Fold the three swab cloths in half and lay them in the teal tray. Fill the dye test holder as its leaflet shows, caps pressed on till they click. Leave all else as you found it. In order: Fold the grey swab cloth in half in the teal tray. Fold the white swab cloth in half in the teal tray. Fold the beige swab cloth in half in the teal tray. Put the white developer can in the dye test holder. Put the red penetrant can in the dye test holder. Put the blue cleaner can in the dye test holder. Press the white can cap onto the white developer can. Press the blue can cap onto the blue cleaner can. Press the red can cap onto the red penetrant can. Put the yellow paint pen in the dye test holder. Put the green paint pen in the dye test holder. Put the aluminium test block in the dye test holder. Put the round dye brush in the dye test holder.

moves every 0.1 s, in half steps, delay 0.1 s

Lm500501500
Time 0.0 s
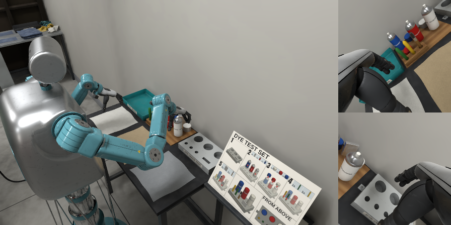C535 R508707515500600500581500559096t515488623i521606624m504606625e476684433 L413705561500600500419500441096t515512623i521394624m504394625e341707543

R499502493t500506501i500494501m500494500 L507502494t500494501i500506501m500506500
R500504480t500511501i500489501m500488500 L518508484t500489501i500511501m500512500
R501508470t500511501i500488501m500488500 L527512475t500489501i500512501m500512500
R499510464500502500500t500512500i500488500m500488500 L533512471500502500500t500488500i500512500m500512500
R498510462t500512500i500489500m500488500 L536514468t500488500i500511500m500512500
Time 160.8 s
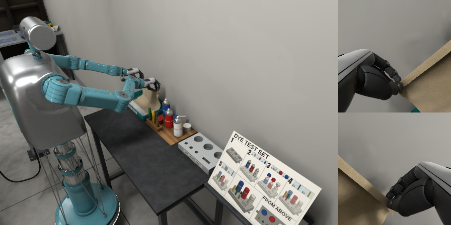C535 R473718626537589526573455551000t512543623i521555626m504556624e433676528 L443719667537589526427545449000t519451622i521436624m505452625e337673649

R516522512501500498500 L516522512501500498500
R514522511 L516522512
R513522510501500498500 L514522511501500498500
R510522507 L511522508501500498500
R506522505502500497500 L508522506502500497500e514506488
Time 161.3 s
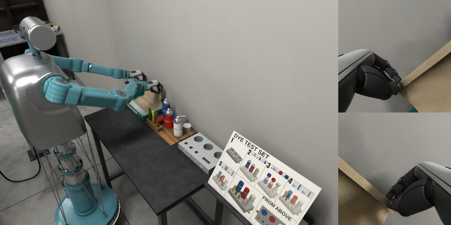C535 R477724629538588527572453551000t512543623i521555626m504556624e429676533 L448725670538588527428547449000t519451622i521436624m505452625e341675644

R503522502 L505524504
R503522500 L503524502
R502522501501500498500 L502524501501500498500
R502522501 L502520501502500497500
R502520501501500498500 L502518501
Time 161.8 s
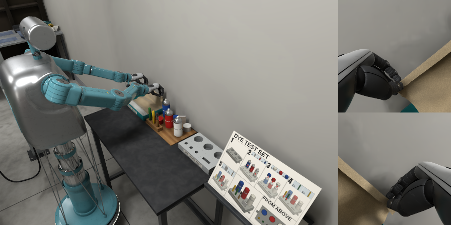C535 R478730629540587528572451550000t512543623i521555626m504556624e425678536 L449731671540587528429549450000t519451622i521436624m505452625e343678641

R502516501 L500518500
R500514500501500498500 L500516500501500498500
L500510500
R500504500
hold
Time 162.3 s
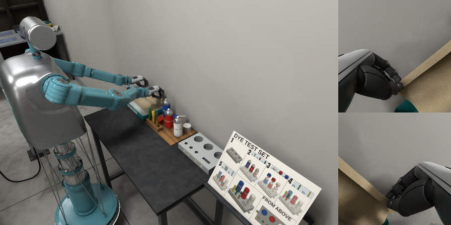C535 R478734629541587529571450550000t512543623i521555626m504556624e423679537 L449735671541586529429550450000t519451622i521436624m505452625e344680639

hold
hold
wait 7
R500504500e503494502 L500504500
R500510500e501494506 L500510500
R501514498e495496506 L501514498
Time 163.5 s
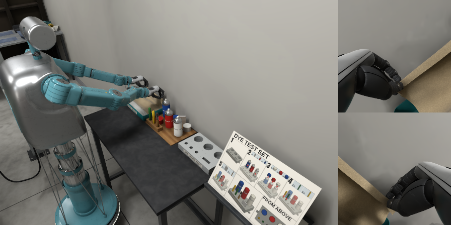C535 R478734629541587529571450550000t512543623i521555626m504556624e423678538 L449736671541587529429550450000t519451622i521436624m505452625e344681638

R498516496e494500505 L500514497
R496512495499500502500 L495512496499500502500
R494510495496500505500 L494510495498500503500
R490506493495500506500 L492506494495498506500
R486500489494500508500 L489502492494500508500
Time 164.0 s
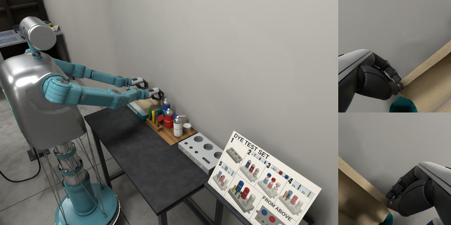C535 R477738628539588528572453551000t512543623i521555626m504556624e423678538 L448739670539588528429548449000t519451622i521436624m505452625e344681638

R482498487493500510500 L486496489493500510500
R482498487492500511500 L482496487492500511500
R482500487490500513500 L481500488492500514500
R482500487490500513500 L483500490492500514500
R482502487489500514500 L484502488490500513500
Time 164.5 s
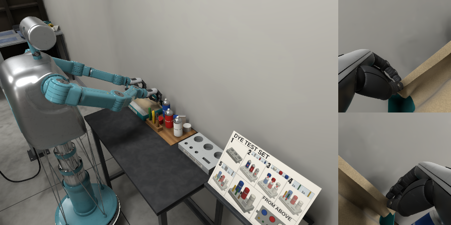C535 R472738625530593521576464554000t512543623i521555626m504556624e427678533 L443739667530593522424537446000t519451622i521436624m505452625e342678642

R482504487489500514500 L482504487489500514500
R481506486489500514500 L481504488489500514500
R481508486489500514500 L483504490489500514500
R482508487491500516500 L484506488488500516500e504480511
R484508488489500514500 L484506488488500516500e506480509
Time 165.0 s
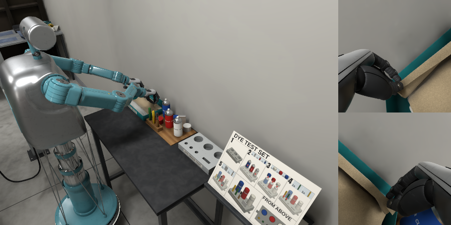C535 R467739621517598512580479556000t512543623i521555626m504556624e429678531 L438740663518598513420522443000t519451622i521436624m505452625e341674645

R484508488488500516500 L484508488489500514500
R484508488488500516500 L484508488489500514500
R486510489489500514500 L484508491490500517500
R487510490489500514500 L486510492490500517500
R489512492492500514500 L489510492489500514500
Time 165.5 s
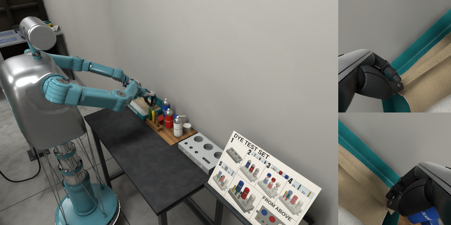C535 R462742617503600502582496558000t512543623i521555626m504556624e429676532 L434743659503600503419504442000t519451622i521436624m505452625e343671646

R489512492490500513500 L490510493490500513500
R489512492490500513500 L490508493492500511500
R492510494492500511500 L492508494492500511500
R492510494493500510500 L494508495493500510500
R494510495494500508500 L494508495494500508500
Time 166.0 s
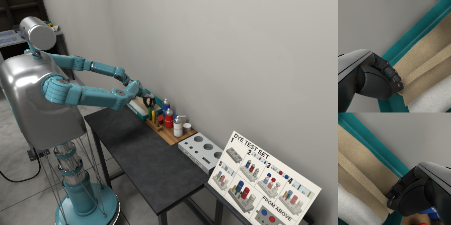C535 R459745615491599494581510557000t512543623i521554626m504556624e428676534 L431745657492600494419490442000t519451622i521436624m505452625e345671645

L495506496496500505500
L498502499
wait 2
Rt504512495i500488495m500500499 Lt498492497i499504499m500502498
R500498500t504499499i500499498m500506501 L500498500t497506500i499500500m500492500
Rt503485502i500512500m500513502 Lt496521503i500495501m500485501
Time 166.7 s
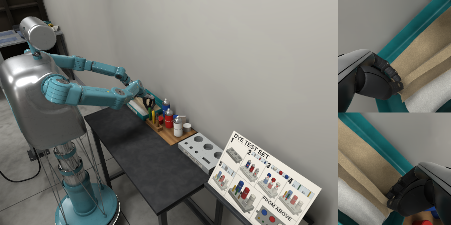C535 R458746614489599492581514557000t513543622i522554626m504557623e427676535 L430746657489599492419486443000t519450622i521436624m504451624e346671644

Rt503480502i499515500m500514502 Lt496526503i500494501m500482501
Rt501481502i500516500 Lt497526502i501494501m500484500
Rt500490500i500508500 Lt499512500m500489500
Li500499500m500495500
hold
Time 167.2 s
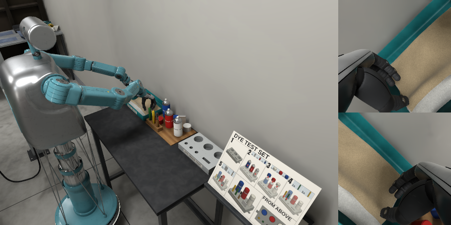C535 R458746614489599492581514557033t515523624i521571625m504571625e427676535 L430746657489599492419487443034t515478624i521429625m504429625e346671644

R498498499 L500496500
R497488500501500498500e513492492 L497486500t500499500
R496476499502500497500e517490488 L496476502502500497500
R496468499502500497500e518492483 L494468501504500495500
R494464498504500495500 L491464498504500495500
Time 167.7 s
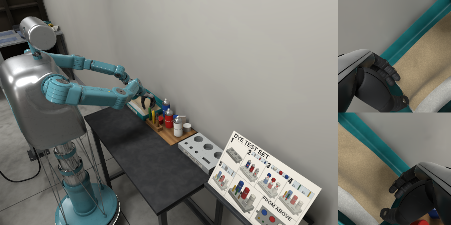C535 R457741614491599493581512557034t515522624i521571626m504571625e430674533 L429741657491599494419489443033t515477624i521429625m504429625e343669647

R491462496505500494500 L489462494505500494500e475482524
R488458493506500492500 L487458490506500492500
R486456489507500490500 L484456488507500490500
R482456487507500490500 L480456487507500490500
R479458484505500494500 L476458485505500494500
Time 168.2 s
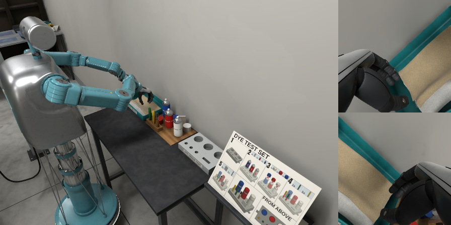C535 R454730612499600500582501558034t515522624i521571626m504571625e436673525 L425730655499600500418499442033t515477624i521429625m504429625e335665653

R478462483504500495500 L476460482504500495500
R474464481502500494500 L473464480504500495500
R473466480501500496500 L471466479502500497500
R473468482502500497500 L471468479501500498500
R475470484e512490487 L474470481501500498500e479484512
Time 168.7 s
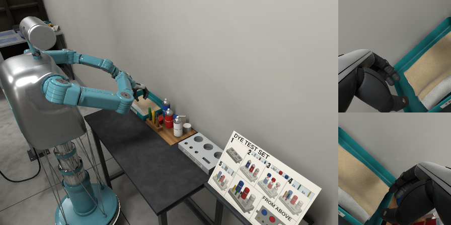C535 R447720608504600503582496557034t515522624i521571626m504571625e439673519 L418720649503600503418504442033t515477624i521429625m504429625e327663657

R476472485501500498500 L475472484502500497500
R479474484 L478474486
R482476487501500498500 L481478486501500498500
R487482490 L486484489
R494492495501500498500 L492492494
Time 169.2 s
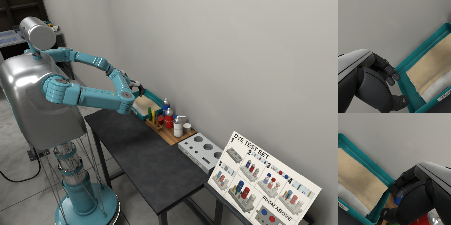C535 R442714604505600504582493557034t515522624i521571626m504571625e441671517 L412714645506600504419507442033t515477624i521429625m504429625e323660659

R498498499 L498498499500500500500
hold
hold
B500498500
B501488500
B503472500
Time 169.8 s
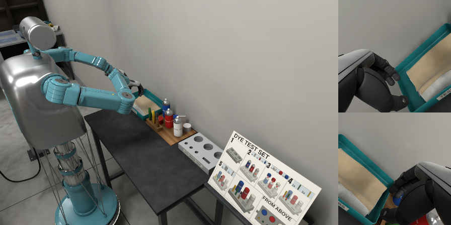C535 R442713604506600504582493557034t515522624i521571626m504571625e442671516 L413713645506600504419507442033t515477624i521429625m504429625e324660658

B505459500
B505452500
B505454500
B504465500
B502481500
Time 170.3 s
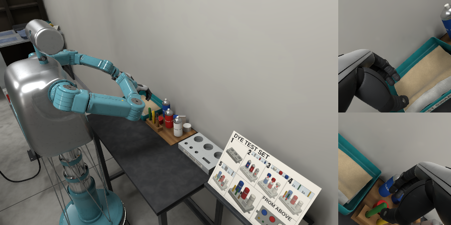C535 R458713586505600505582493557034t515522624i521571626m504571625e458671499 L429713627506600505419507442033t515477624i521429625m504429625e339660641

hold
hold
hold
hold
hold
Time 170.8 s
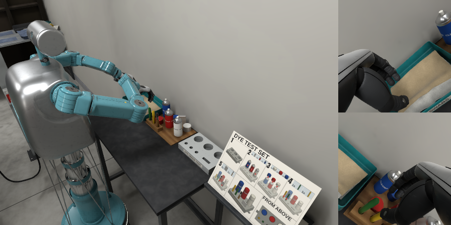C535 R459713585506600504582493557034t515522624i521571626m504571625e459671498 L430713626506600504419507442033t515477624i521429625m504429625e340660640

hold
hold
hold
hold
R500498500e502504501 L500498500e500504503
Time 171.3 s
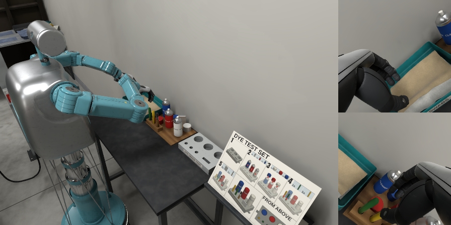C535 R460713585506600504582493557034t515522624i521571626m504571625e459671498 L430713626506600504419507442033t515477624i521429625m504429625e340660640

Re505508504 Le500508503
Re508512503 Le501512506
Re508514503 Le502514507
Re509518504 L500498500e502516507
Re510520507 Le502518507
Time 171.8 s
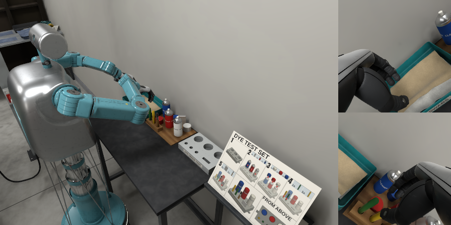C535 R460713585506600504582493557034t515522624i521571626m504571625e460674499 L430713626506600504419507442033t515477624i521429625m504429625e340663641

R500498500e510522507 Le504520508
Re511522508 Le506522509
Re513524510 Le506524509
Re512526511 Le506524509
Re512526511 Le506524509
